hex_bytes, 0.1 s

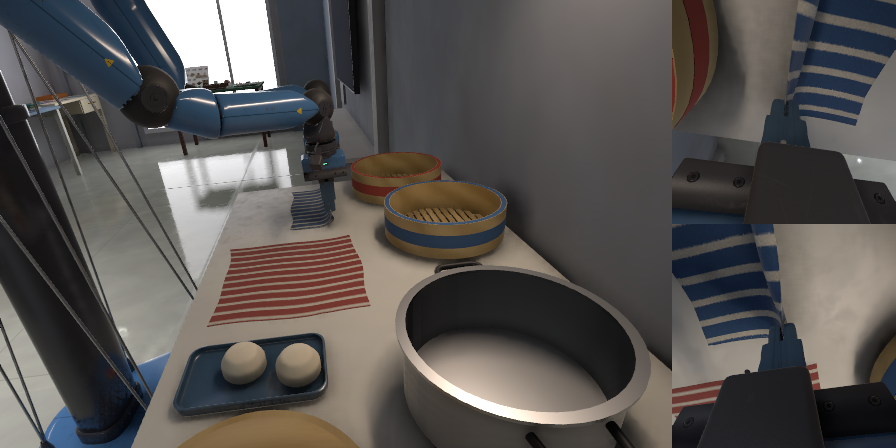R -45 342 846, 3 100 2, 100 -4 9, 2. L -62 342 1065, 0 100 0, -100 0 -8, 2. Base. Camera 390, -4 42 91, 100 9 0

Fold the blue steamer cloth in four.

7FC8288537D8820800C9A8027D18537FE80A800C8B800800800
